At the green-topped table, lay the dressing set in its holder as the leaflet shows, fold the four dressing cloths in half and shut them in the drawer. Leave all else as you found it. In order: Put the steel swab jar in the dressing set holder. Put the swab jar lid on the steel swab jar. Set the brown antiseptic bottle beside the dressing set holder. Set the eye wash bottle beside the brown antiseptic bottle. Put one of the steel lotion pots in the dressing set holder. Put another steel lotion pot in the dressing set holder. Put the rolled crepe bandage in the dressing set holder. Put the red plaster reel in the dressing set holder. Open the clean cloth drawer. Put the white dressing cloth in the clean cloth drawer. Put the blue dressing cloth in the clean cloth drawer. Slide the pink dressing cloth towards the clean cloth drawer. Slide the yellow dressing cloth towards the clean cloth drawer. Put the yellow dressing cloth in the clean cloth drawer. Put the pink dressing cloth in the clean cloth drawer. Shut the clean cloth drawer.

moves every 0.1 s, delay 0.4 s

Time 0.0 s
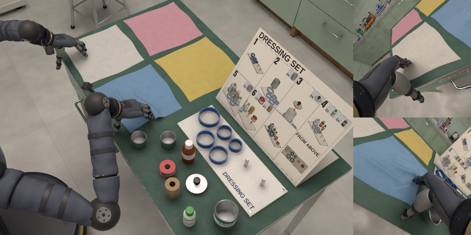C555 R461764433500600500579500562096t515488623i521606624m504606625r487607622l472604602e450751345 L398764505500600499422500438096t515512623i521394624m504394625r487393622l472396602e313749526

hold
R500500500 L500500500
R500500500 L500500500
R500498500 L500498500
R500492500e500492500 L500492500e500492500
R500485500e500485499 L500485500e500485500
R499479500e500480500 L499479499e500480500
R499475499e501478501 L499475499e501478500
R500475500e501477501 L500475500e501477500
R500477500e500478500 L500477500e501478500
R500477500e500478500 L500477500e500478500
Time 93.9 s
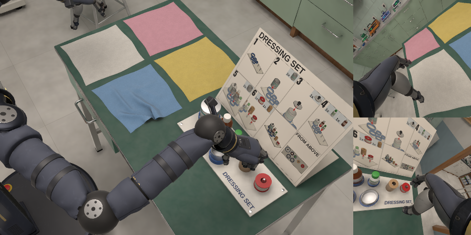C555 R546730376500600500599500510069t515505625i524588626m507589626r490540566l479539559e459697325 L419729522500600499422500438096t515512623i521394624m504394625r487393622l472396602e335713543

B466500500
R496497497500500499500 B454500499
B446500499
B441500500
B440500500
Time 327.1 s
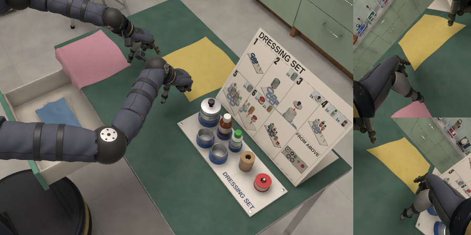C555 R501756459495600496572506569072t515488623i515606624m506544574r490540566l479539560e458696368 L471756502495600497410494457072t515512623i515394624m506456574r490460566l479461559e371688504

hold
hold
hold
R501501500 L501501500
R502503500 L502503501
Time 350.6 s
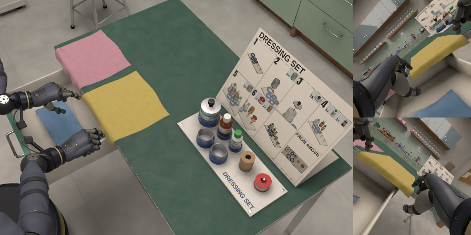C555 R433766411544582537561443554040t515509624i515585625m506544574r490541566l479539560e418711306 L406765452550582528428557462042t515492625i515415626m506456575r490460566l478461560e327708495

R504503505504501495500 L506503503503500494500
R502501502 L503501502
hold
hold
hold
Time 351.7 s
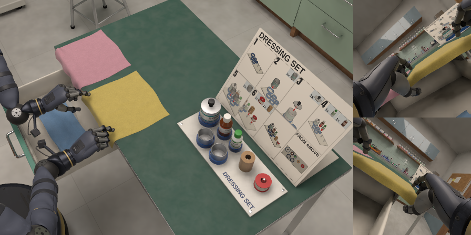C555 R441769418560564548550423540041t515508624i515585625m506544574r490541566l478539560e416722314 L415769458567564537443576469041t515492625i515415626m506456574r490460566l478461560e329715490

R508499505 L508498505e504496499
R505498503 L505497503e504495500
R501497501 L502496501
R499495500 L499495500
R497493499 L498494499
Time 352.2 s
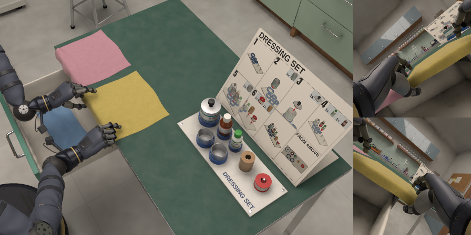C555 R446769422560564548550423540041t515508624i515585625m506544574r490541566l478539560e417723317 L420769461567564537443576469041t515492625i515415626m506456574r490460566l478461560e330714489

R497493498 L497494499
R497494497 L497494499
R497494497 L497494498
R496494498 L498495498
R496494499 L498495498
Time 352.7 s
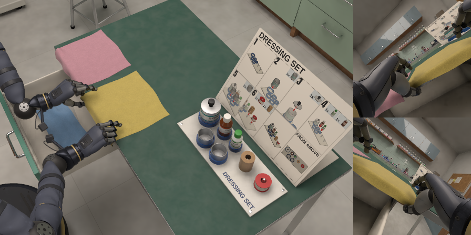C555 R446767422560564548550423540041t515508624i515585625m506544574r490541566l478539560e417722317 L420766461567565536443576469041t515492625i515415626m506456574r490460566l478461560e331712490

R497493498 L497494499
R498493498 L498494499
R499493499e503495499 L499495499
R500494500 L500495500
R500495501 L500496501
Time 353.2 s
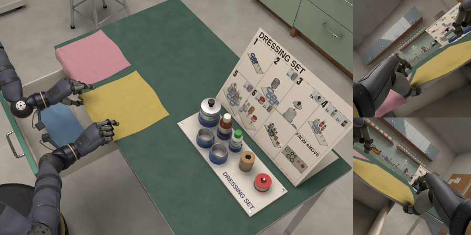C555 R444764421560564548550423540041t515508624i515585625m506544574r490541566l478539560e417721315 L419763460567565536443576469041t515492625i515415626m506456574r490460566l478461560e330711491

R500497501 L500497501
hold
hold
hold
R499500499
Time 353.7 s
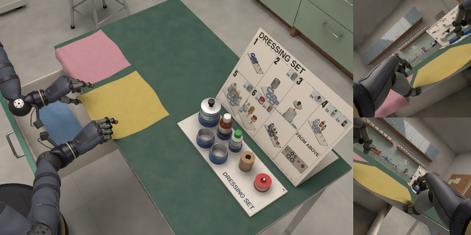C555 R444761421560564548550423540041t515508624i515585625m506544574r490541566l478539560e418719314 L418761460567565536443576469041t515492625i515415626m506456574r490460566l478461560e330710492

R497499498
R496498498
R496498497
R497499497
R498500498
R499501500
R501502501
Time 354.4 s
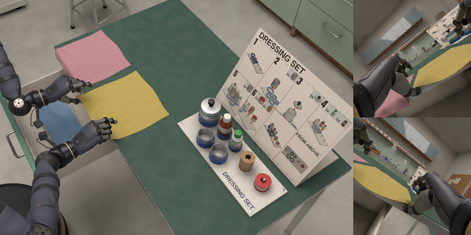C555 R443760420560564548550423540041t515508624i515585625m506544574r490541566l478539560e418718313 L418760461567564536443576469041t515492625i515415626m506456574r490460566l478461560e330710492

R503502502
R503502502
R503501503
R503500503
R503499502
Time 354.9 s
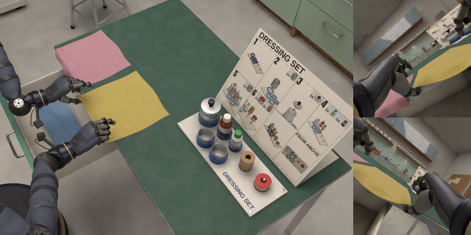C555 R443760419560564548550423540041t515508624i515585625m506544574r490541566l478539560e418719313 L418760461567564536443576469041t515492625i515415626m506456574r490460566l478461560e330710492

R502500501
hold
hold
hold
Rt500506500i500495500 Lt500497500i500504500
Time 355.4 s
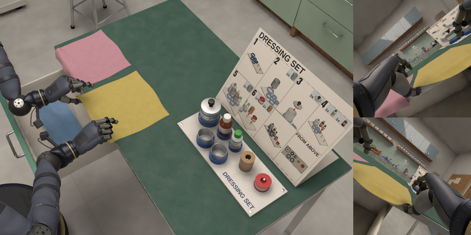C555 R444761421560564548550423540041t515508624i515585625m506544574r490541566l478539560e418719314 L418760461567564536443576469041t515492625i515415626m506456574r490460566l478461560e330710492

R499501499 L499501499
R499502499i500495500 L499502499
R498502499t500504500i500495500 L498502499t500497500i500504500
R498502499i500495500 L498502499i500505500e502499499
R498503498t500503500i500495500 L498503499t500497500i500505500
R498503498t500504500i500495500 L498502499t500497500i500505500
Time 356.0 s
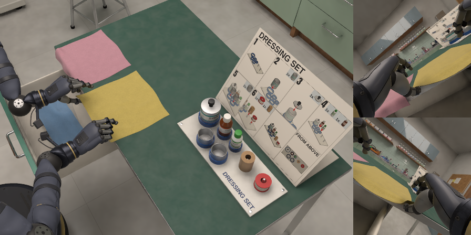C555 R444761420560564548550423540034t515513624i515581625m506544574r490541566l478539560e418719314 L418761460567565536443576469038t515490625i515418626m506456574r490460566l478461560e330710492

R498502499t500504500i500495500 L498502500t500496500i500506500
R498502499t500504500i500495500 L498502500t500496500i500506500
R498502499t500504500i500495500 L498503499t500496500i500506500
R499503498t500504500i500495500 L498503499t500495500i500506500
R499503498t500504500i500495500 L498502499t500495500i500507500
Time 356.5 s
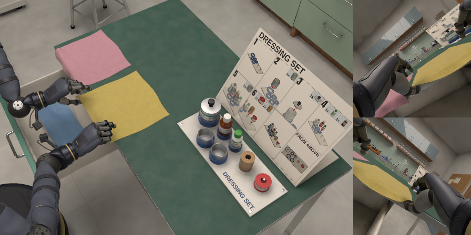C555 R443762420560564548550423540026t515518624i515574625m506544574r490541566l478539560e418720314 L417762460567564536443576469031t515486625i515425626m506456574r490460566l478461560e330710492

R498503499t500504500i500495500 L498502499t500495500i500507500
R498502499t500505500i500495500 L498503499t500494500i500507500
R498502499t499505500i500494500 L498503499t500494500i501507500
R498502498t499505500i500494500 L498502499t500494500i501507500
R498503499t499505500i500494500 L498502499t500494500i501507500
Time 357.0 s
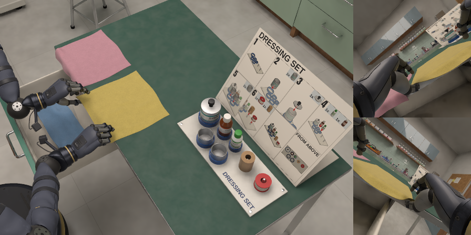C555 R443764419560564548550423540017t516523624i515567626m506544574r490541566l478539560e417720313 L416763459567564537443577469019t515479625i515434626m506456574r490460566l478461560e329711492

R498502499t500505500i501494500 L498502499t500494500i501507500
R498502499t500505500i501494500 L499502500t500494500i501507499
Rt500505500i501494500 L499501500t500494499i501507498
Rt500505500i501494499 Lt500493499i501506498
Rt500505500i501494499 Lt500494500
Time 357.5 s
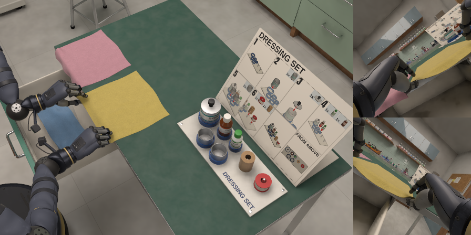C555 R442765418560564548550423540006t515530625i516558626m506544574r490541566l478539560e417721313 L415765459567565536443576469006t515471625i516444626m506456574r490460566l478461560e329713491

R500500500t500505500i501495499
Rt500506500 Lt500494500
Rt500507500 L500500500t500493499i500499500
Rt500509499 Lt501490497i501506498m500500499l501500499
Rt500507498 Lt501484494i502514495m500500497r500500497l501500497
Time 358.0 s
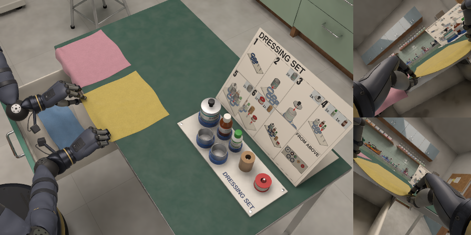C555 R441766418560564548550423540000t515536625i517552626m506544574r490541566l478539560e416721313 L415765459567564536443576469000t515465625i517449625m506456574r490460566l478461560e329713491

Rt501514495i501488496m500500498r500500498l501500498 Lt502480492i503520492
Rt502519492i503481492m500500497r500500497 Lm500500497r500500497
Rt502521491i503480491m500500497l501501497 Lt502479492m500500497r500500497l501500497
Rt503522492m500500497r500500497 Lm500500497r500500497
Rt503524492i504481492m500500497r500500497l501500497 Lm500500497
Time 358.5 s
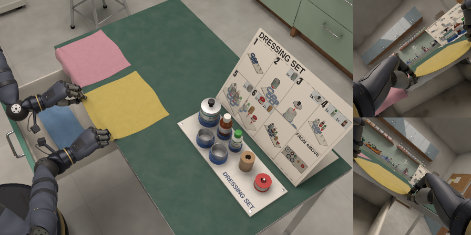C555 R441766418560564548550423540000t515539626i517553626m506544574r490541566l478539560e416721313 L415765459567564536443576469000t515463625i517448626m506456573r490460564l479461558e329713491

Rm500500497l500500498 Lm500500497r500500497l500500498
Ri503479491m500500497r500500497l500500498 Lm500500497l500500498
Rm500500497l500500498 Lm500500497r500499497l500500498
Rm500500497r500501497l500501498 Lm500500497l500499498
Rm500500497l500501498 Lm500500497
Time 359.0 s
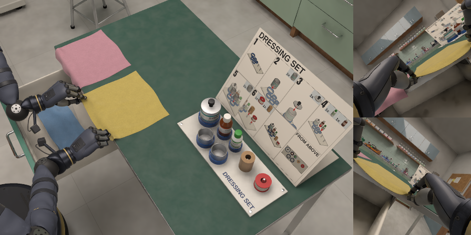C555 R441766418560564548550423540000t514540625i517552626m506544569r490540561l479540555e416721313 L415765459567564536443576469000t515463625i517449626m506456568r490460560l479461555e329713491

Rm500500497r500501498l500501498 Lm500499498r499499499
Rm500501498r500501498 Lr499499499l500499499
Rm500501498l500501499
Rr499501499 Lr500498499l500499499
Rr499501499
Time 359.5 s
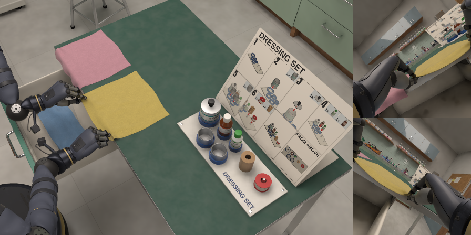C555 R441766418560564548550423540000t514540626i517552626m506544565r490541558l479541552e416721313 L415765459567564536443576469000t515462625i517448626m506456563r491460557l479460552e329713491

hold
hold
Rr500501500
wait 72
R499496500500500501500 L500497500
R499492499499500502500 L499492500499500502500
R499485499498500503500e506488497 L498485499498500504500e501487507
R499479499497500504500 L498479498497500505500e501483508
R499474499496500505500 L498475499497500505500e500481509
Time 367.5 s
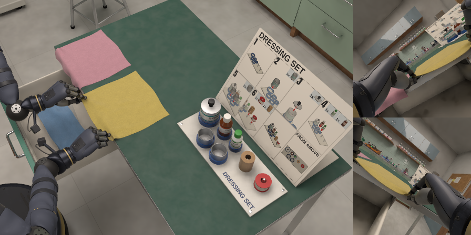C555 R441766418560564548550424540000t514540626i517552626m506545562r490543556l478542551e416721313 L415765459567564536443576469000t514462625i517448626m506455563r490457556l478459551e329713491

R498471499495500506500 L497473499497500506500e498480510
R498471499495500506500 L497471499497500507500e498479510
R498471499495500506500 L497471498496500507500e499478509
R498471499495500506500 L497472498496500507500
R498471498495500506500 L498471498496500507500
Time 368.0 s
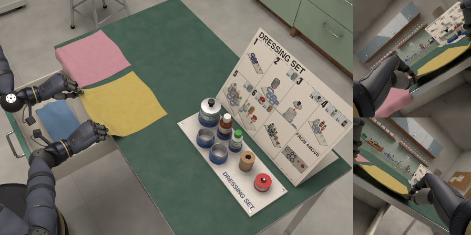C555 R441755417555571544556430544000t514540626i517552626m506545562r490543556l478542551e419715311 L414755458562571534438570466000t514462625i517448626m506455563r490457556l478459551e329706495

R497471498495500507500 L497471498496500508500
R497471498494500508500 L497471498496500509500e500476505
R497471499494500508500 L497471498496500509500e500474505
R497471498494500508500 L497471498496500509500e500476503
R496471498494500508500 L496472498495499509500e499479503
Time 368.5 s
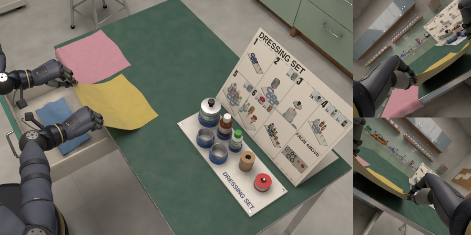C555 R439740416546581537563441550000t514540626i517552626m506545562r490543556l478542551e422705308 L412740457552581528429559461000t514462625i517448626m506455563r490457556l478459551e328695500

R495472498494500508500 L496472498495499509500e499477503
R495473498494500508500 L496473498496500508500
R495474498494500507500 L496474498496500508500
R495476498494500507500 L495476498496500508500
R494477499495500507500 L494476498496500508500
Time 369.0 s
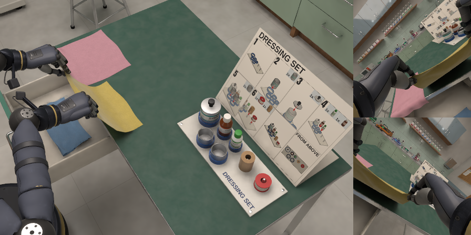C555 R437725415534590527571457556000t514540626i517552626m506545562r490543556l478542551e426696309 L410725455537591520421542456000t514462625i517448626m506455563r490457556l478459551e327683502

R494477499495500507500 L493477498496500508500
R493479500495500506500e506485511 L493479499496500507500e497484500
R491483503496500505500 L492484503497500505500e493487503
R489489507 L490489507499500503500e489491506
R487496512 L487496512500500501500
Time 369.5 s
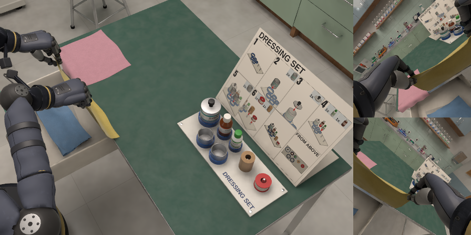C555 R433712413521596517575473560000t514540626i517552626m506545562r490543556l478542551e429689314 L406711454523596513415527454000t514462625i517448626m506455563r490457556l478459551e326673502

R485502516500500499500 L485502516500500499500
R483506518501500498500 L484506518501500498500
R483507519502500497500 L483507519502500497500
R484507519502500497500 L483507519502500497500
R485508518502500497500 L484508518501500497500
